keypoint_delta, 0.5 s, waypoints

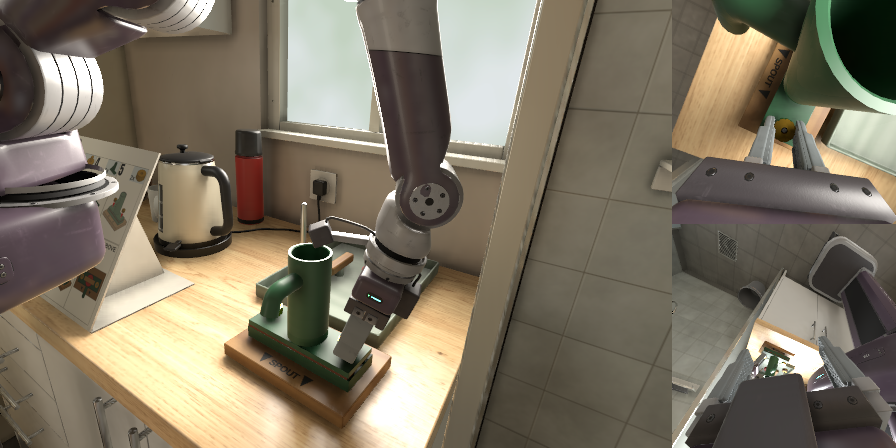R -209 52 -54, 25 90 35, -96 28 -3, 94. L 36 303 380, -29 95 11, 31 -1 95, 27. Base. Camera 375, 2 35 94, 100 -6 0

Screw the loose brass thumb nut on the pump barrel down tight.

R499500500500499500500500500 L468499472583500511534500588 B500500500
